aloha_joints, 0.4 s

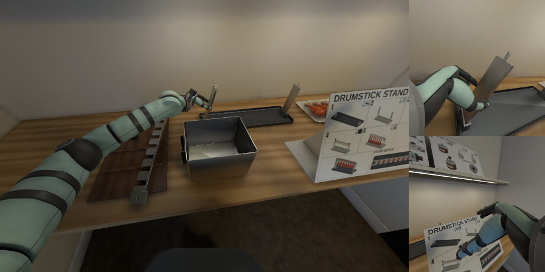R joints -21 68 90 130 111 -98 100, 310 -484 1241, 71 31 -63, 60 -73 33, 81, tips 13 -10 103, 18 89 104, 3 90 105. L joints 74 34 -54 73 63 -36 97, 684 -22 993, 13 -85 -51, -99 -16 2, 22, tips 13 -15 105, 13 -62 105, 5 -38 53. Torso joints 222. Base. Head 0 38. Camera 158 -2 1345, 69 0 -73, 0 -100 0
[1.290, 0.592, -0.941, 1.281, 1.108, -0.632, 1.701, 0.27, 0.013, -0.015, 0.105, 0.013, -0.062, 0.105, 0.005, -0.038, 0.053, -0.364, 1.179, 1.564, 2.269, 1.945, -1.702, 1.739, 1.00, 0.013, -0.010, 0.103, 0.018, 0.089, 0.104, 0.003, 0.090, 0.105, 0.222, 0.000, 0.000, 0.000, -0.001, 0.663]

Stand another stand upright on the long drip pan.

[1.189, 0.609, -0.891, 1.302, 1.077, -0.442, 1.643, 0.09, 0.015, -0.033, 0.101, 0.015, -0.045, 0.101, 0.005, -0.037, 0.053, -0.363, 1.178, 1.564, 2.268, 1.945, -1.702, 1.738, 1.00, 0.013, -0.010, 0.103, 0.018, 0.089, 0.104, 0.003, 0.090, 0.105, 0.222, 0.000, 0.000, 0.000, -0.002, 0.663]
